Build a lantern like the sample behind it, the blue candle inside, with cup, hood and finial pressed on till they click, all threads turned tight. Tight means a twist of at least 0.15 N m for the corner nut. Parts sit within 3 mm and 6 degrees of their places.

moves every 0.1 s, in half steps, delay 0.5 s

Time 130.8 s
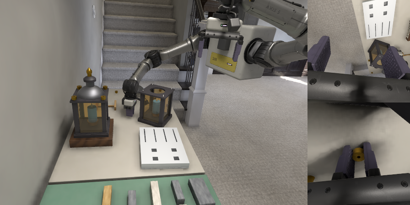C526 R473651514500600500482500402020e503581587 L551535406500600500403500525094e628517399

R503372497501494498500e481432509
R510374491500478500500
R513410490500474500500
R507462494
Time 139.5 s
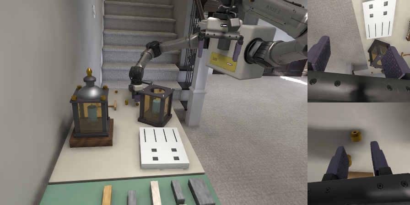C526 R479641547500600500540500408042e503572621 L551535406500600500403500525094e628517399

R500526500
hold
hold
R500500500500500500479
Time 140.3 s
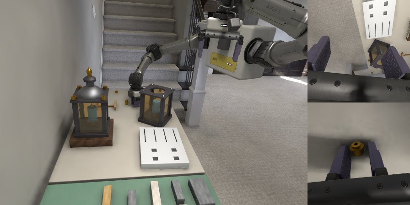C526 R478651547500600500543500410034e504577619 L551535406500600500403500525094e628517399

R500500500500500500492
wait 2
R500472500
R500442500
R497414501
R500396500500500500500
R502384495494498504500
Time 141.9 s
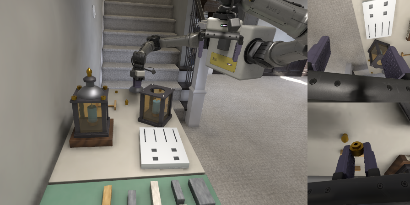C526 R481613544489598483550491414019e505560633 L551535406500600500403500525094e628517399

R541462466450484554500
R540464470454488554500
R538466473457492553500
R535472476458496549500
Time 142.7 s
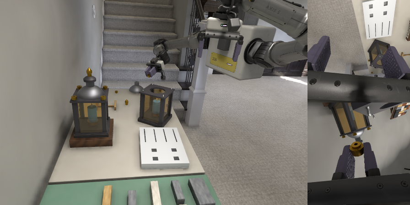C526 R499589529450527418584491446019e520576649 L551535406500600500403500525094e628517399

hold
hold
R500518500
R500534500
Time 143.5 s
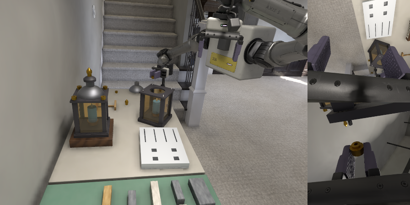C526 R503591526448500414586500448019e526590647 L551535406500600500403500525094e628517399

R500512500
R500514500
R501508498
hold
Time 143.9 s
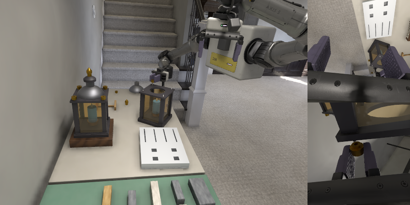C526 R503597526448500414586500448019e529593647 L551535406500600500403500525094e628517399

hold
hold
R501500498
hold
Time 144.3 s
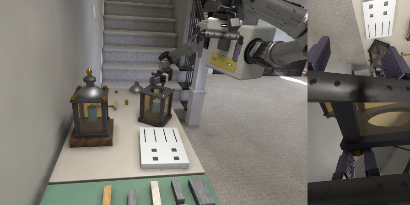C526 R503600526448500414586500448019e530594647 L551535406500600500403500525094e628517399

hold
hold
R500500500
hold
hold
hold
R500500500500500500512
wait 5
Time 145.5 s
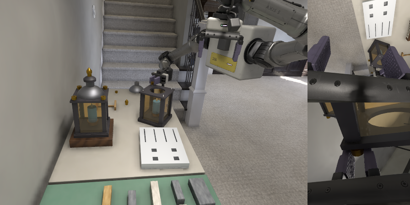C526 R503600526448500414586500448019e530594647 L551535406500600500403500525094e628517399

R501500498505500498500
R497504497521500487500
R495510496539500476500
R495512498551500470500
R499512497554500467500
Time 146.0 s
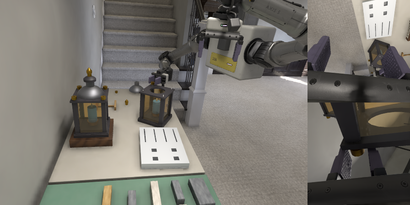C526 R503600526448500414586500448031e530594647 L551535406500600500403500525094e628517399

R503512499555500465500
R504514502558500462500
R503514503562500460500
R505516504564500460500
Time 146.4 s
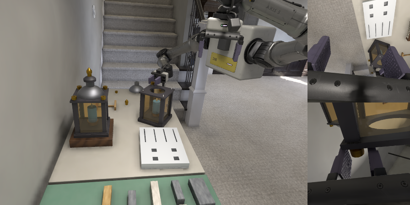C526 R503601526449523417585500448031e520583645 L551535406500600500403500525094e628517399

R507514505563500462500
R509512509561500461500
R509508509561502461500
R508502508557502464500
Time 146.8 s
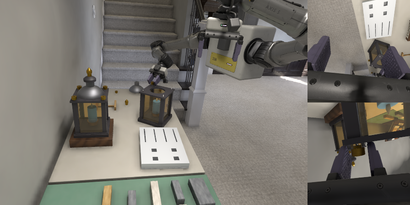C526 R503602525460566436585500448031e507567634 L551535406500600500403500525094e628517399

R505496502543500473500
R502498501522500486500
hold
hold
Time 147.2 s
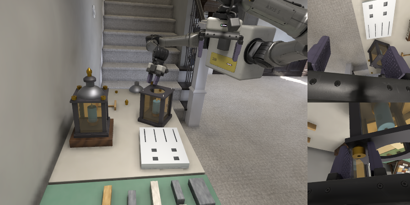C526 R503605527484595474585501448031e499558617 L551535405500600500403500525094e628517399

hold
R501500498500500500484
R500500500
hold
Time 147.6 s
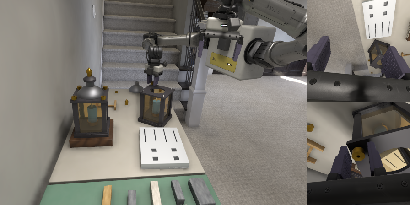C526 R504604527500600500585500448031e497556609 L551535406500600500403500525094e628517399

hold
hold
hold
hold
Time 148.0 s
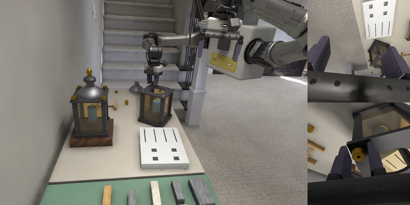C526 R504604527500600500585500448031e497556609 L551535406500600500403500525094e628517399

hold
R500500500500548500500
R500500500500596500500
R501500498500616500500
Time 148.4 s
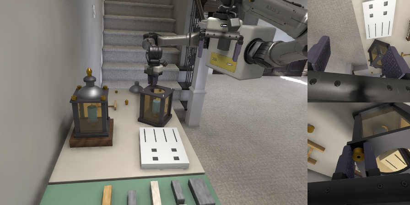C526 R504604528500600500585500448020e497556609 L551535406500600500403500525094e628517399

R501500498500618500500
R501500498500618500500
R501500498500618500500
R501500498499618502500
R501500498499616502500e501506498
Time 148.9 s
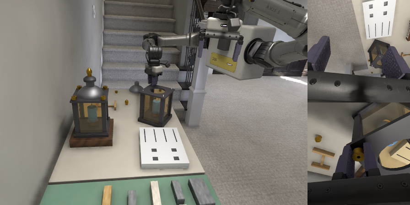C526 R504604528500600500554500416020e497558609 L551535406500600500403500525094e628517399

R501500498500618500500
R501500498498618499500
R501500498498618499500
R499500497500618500500
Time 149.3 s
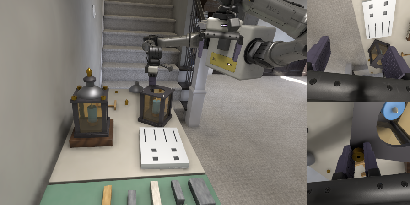C526 R504604528500600500469500405020e498561609 L551535406500600500403500525094e628517399

R499500497500618500500e502508496
R499500497498618499500
R499500497498616499500
R499500497500618500500
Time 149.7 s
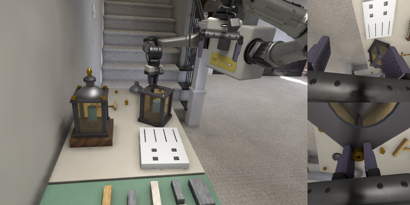C526 R504604528500600500407500462020e498563609 L551535406500600500403500525094e628517399

R499500497500618500500
R499500497499618502500e503512499
R499500497499618502500
R499500497500616500500
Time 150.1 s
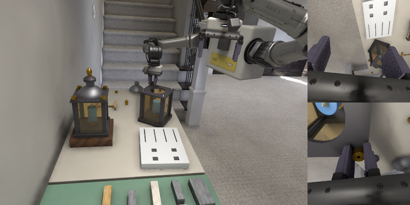C526 R504605528500600500412500547020e499566609 L551535406500600500403500525094e628517399

R499500497500618500500
R498500499499618502500e503512497
R498500499499618502500
R498500499500610500510
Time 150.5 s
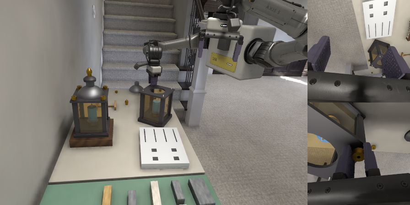C526 R504605528500600500480500598020e499569608 L551535406500600500403500525094e628517399

R498500499500568500508
R498500499499526502500
hold
hold
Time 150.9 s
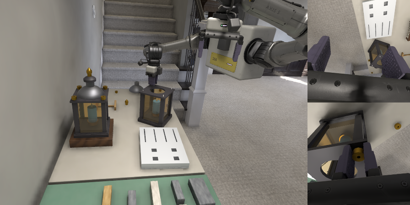C526 R504605528500600500562500578020e500572608 L551535406500600500403500525094e628517399

hold
R502500501500490500500
R500500500500450500500
R500500500500408500500
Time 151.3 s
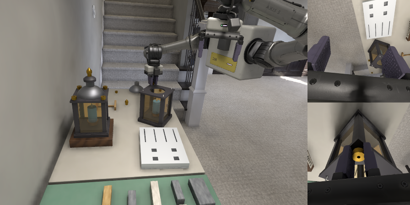C526 R504605527500600500589500546025e501574608 L551535406500600500403500525094e628517399

R500500500500388500500e494478504
R500500500500382500500
R500498500500382500500
R500500500500382500500
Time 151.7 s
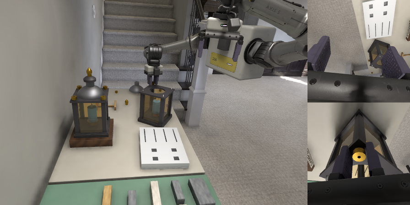C526 R504605527500600500585500552028e501574608 L551535406500600500403500525094e628517399

R500500500500382500500
R500500500502382501500e495480498
R500500500502384501500
R500500500500384500500
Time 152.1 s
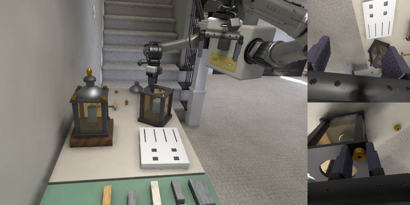C526 R504605527500600500519500598028e500570608 L551535406500600500403500525094e628517399

R500500500500382500500
R500500500500382500500
R500500500500382500500
R500500500500382500500e497482503
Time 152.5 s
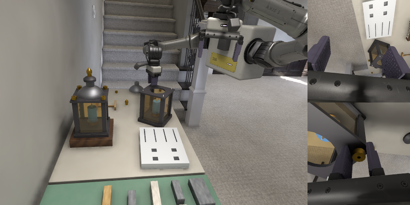C526 R504605527500600500437500577028e499566609 L551535406500600500403500525094e628517399

R500500500500382500500
R500500500500384500500
R500500500500384500500
R500498500499382502500
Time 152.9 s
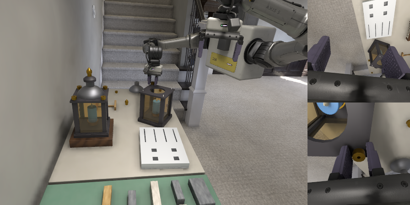C526 R504605527500600500400500501028e498564609 L551535406500600500403500525094e628517399

R500500500499382502500
R500500500502382501500e496482498
R500500500502382501500
R500500500500384500500
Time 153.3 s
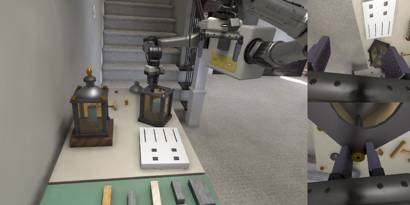C526 R504605527500600500435500424028e498561609 L551535406500600500403500525094e628517399

R500500500500384500500
R500500500500382500488
R500500500500382500500
R500500500500390500500e498486499
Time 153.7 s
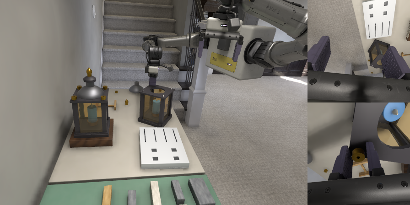C526 R504605527500600500517500401028e497558609 L551535406500600500403500525094e628517399

R500500500500430500500
hold
hold
hold
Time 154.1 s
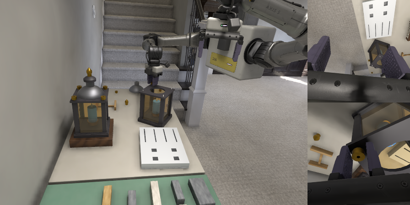C526 R504605527500600500586500450028e497557609 L551535406500600500403500525094e628517399

R500500500500500500500
hold
hold
R500500500500548500500
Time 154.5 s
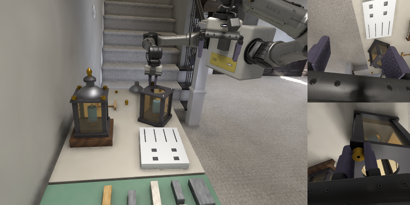C526 R504605527500600500599500489020e497555609 L551535406500600500403500525094e628517399

R500500500500598500500
R500500500500616500500
R500500500500616500500
R500500500500618500500e501506503
R500500500498618499500
R501500498498618499500
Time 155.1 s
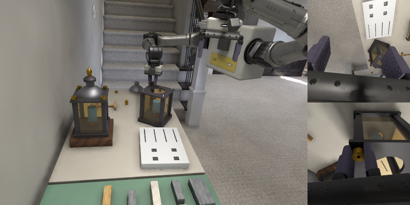C526 R504605527500600500589500455020e497556609 L551535406500600500403500525094e628517399

R501500498500618500500
R501500498500618500500
R501500498498616499500e501506503
R501500498498616499500
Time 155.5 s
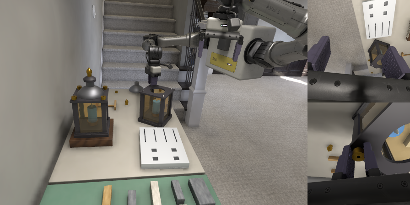C526 R504605528500600500523500403020e497558609 L551535406500600500403500525094e628517399

R501500498500618500500
R501500498500618500500
R501500498498618499500
R500500496498618499500
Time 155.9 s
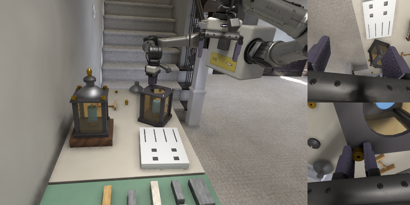C526 R504605528500600500440500420020e498561609 L551535406500600500403500525094e628517399

R499500497500618500500e502508496
R499500497500618500500
R499500497500618500500
R499500497500616500500
